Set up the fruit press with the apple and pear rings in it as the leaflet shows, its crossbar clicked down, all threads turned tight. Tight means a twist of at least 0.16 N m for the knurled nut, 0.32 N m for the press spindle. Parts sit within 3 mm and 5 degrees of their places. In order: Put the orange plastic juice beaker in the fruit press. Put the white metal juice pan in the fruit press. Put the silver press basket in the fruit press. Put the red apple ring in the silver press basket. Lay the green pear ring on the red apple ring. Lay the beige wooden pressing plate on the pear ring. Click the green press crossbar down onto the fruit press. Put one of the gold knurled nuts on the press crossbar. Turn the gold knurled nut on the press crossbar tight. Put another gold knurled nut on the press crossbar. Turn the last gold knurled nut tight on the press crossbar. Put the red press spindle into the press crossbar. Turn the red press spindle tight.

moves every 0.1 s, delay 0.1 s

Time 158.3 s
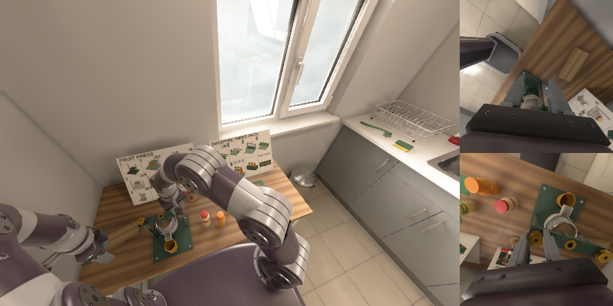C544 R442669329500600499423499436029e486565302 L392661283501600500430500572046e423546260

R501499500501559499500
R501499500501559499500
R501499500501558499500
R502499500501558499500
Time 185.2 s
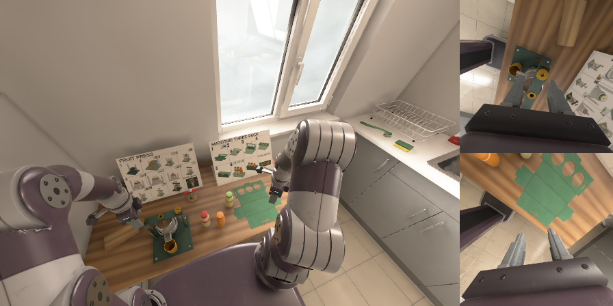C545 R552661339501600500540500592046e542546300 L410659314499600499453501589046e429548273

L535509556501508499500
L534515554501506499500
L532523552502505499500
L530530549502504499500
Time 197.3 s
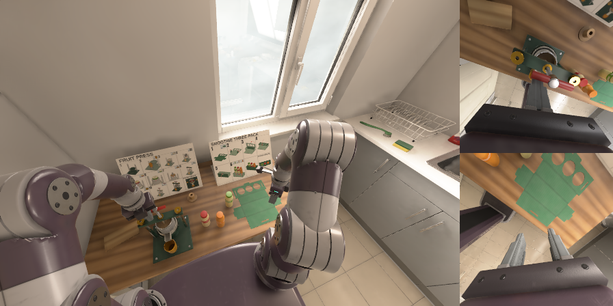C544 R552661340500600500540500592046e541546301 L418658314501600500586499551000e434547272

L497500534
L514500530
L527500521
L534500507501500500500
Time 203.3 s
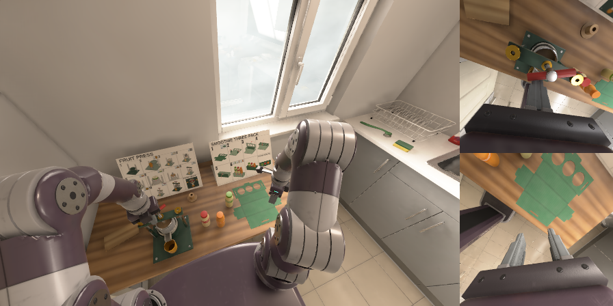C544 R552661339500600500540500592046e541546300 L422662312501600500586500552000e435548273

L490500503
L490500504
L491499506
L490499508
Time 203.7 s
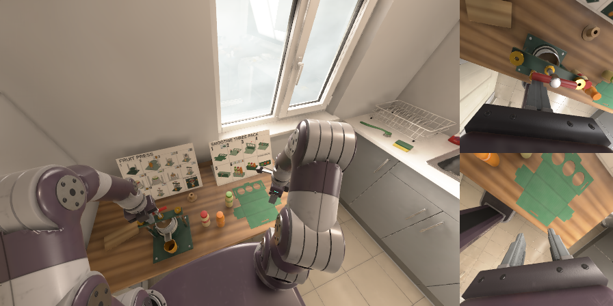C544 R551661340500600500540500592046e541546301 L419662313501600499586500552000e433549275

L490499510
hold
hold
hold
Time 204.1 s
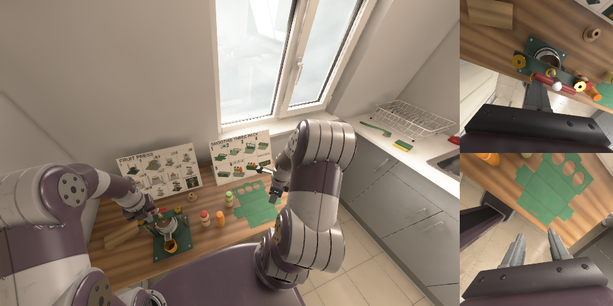C544 R551661340500600500540500592046e541546301 L417662314501600498586500552000e432549277

L497497504
L498493501
L499481501
L499470502
L500474502
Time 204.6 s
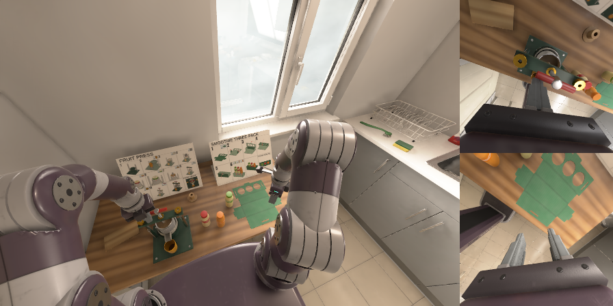C544 R552661339500600500540500592046e542546300 L418659313501600499586500552000e433547273

L501489498
hold
hold
hold
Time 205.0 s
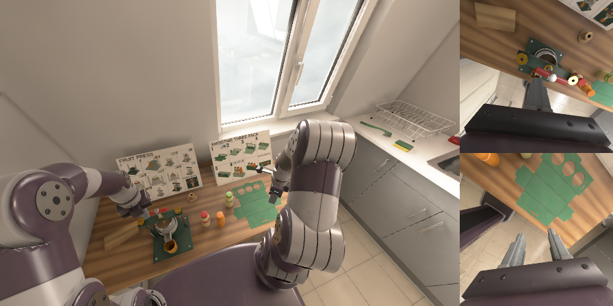C544 R552661339500600500540500592046e542546300 L418653313500600500585500552000e435545269

hold
L497488496500498500540
L493479490500495500540
L484483479500488500540
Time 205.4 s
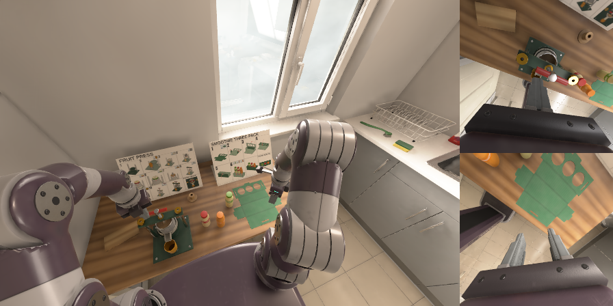C545 R552661339500600500540500592046e542546300 L417651313500600500585500553003e435544268

L475493468500481500540
L468502460500475500540
L464508455499472500521
L463514454499470501500
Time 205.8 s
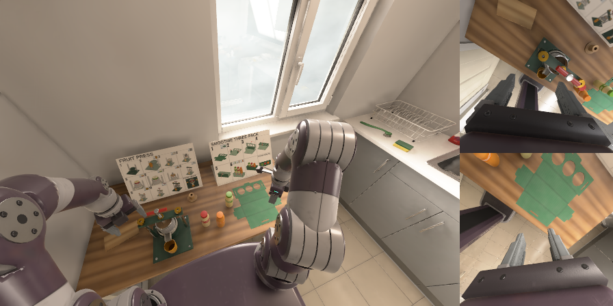C544 R552661339500600500540500592046e542546300 L408647302501600501570499572083e434541260

L465517456499471501500
L472516465499476501500
L481514476498484501500
L491508488498492501500
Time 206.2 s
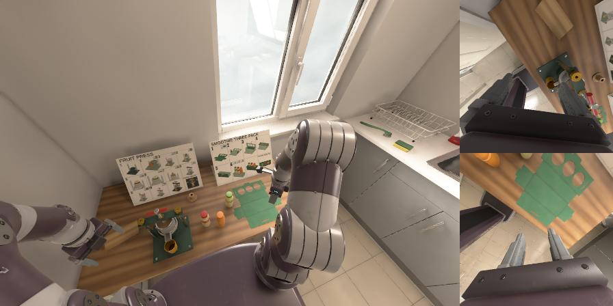C544 R552661339500600500540500592046e542546301 L394653285501600501536498593094e428543256

L497503496499497501500
hold
hold
hold
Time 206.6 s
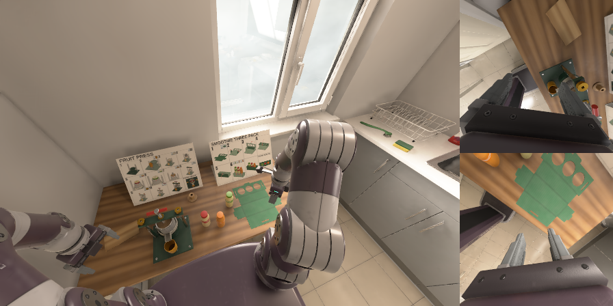C544 R552661339500600500540500592046e542546300 L392656282500600500530500596094e426544257

hold
hold
hold
hold
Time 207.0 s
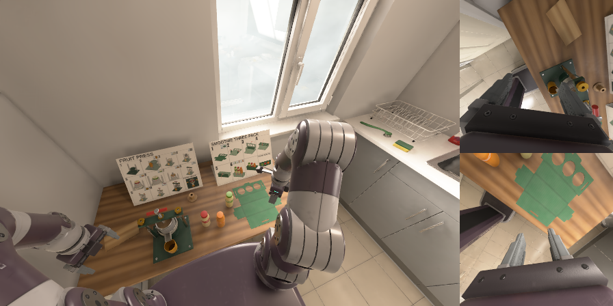C544 R552661339500600500540500592046e542546300 L392656282500600500530500596094e426544257

hold
hold
hold
hold
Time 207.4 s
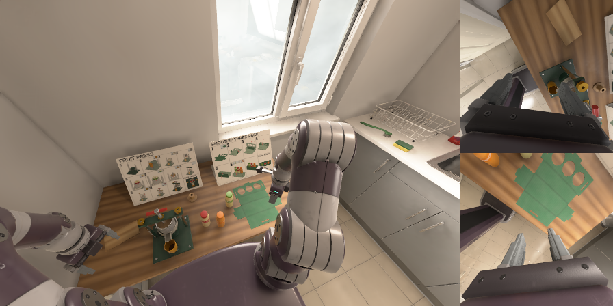C544 R552661339500600500540500592046e542546300 L392656282500600500530500596094e426544257

done
